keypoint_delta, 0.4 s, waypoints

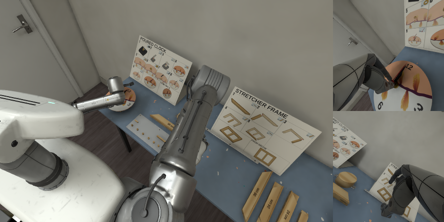R 144 812 367, 32 85 41, 50 -53 69, 41, tips 12 11 130, 16 90 132, 6 47 80, -11 44 72. L -307 925 768, -2 100 2, 49 2 -87, 0, tips 17 -39 134, 18 -59 135, 7 -47 79, -11 -44 71. Base. Camera 1004, 0 82 57, 100 1 0

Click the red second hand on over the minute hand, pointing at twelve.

R500500500502498503498503497t500500500i500500500m500500500r500500500 L500501500t501489496i502509497m500500494r500500495 B500500500
